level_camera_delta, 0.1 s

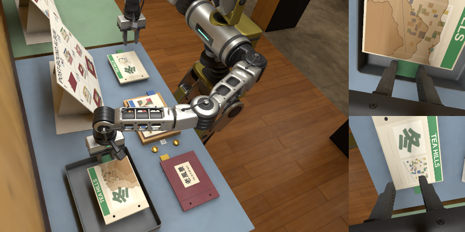R -72 765 1047, 0 100 0, -90 0 -44, 40. L -96 841 491, 0 100 1, -90 0 -45, 31. Base. Camera 906, 12 76 64, 99 -16 0

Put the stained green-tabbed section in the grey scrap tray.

L500501500500500500469
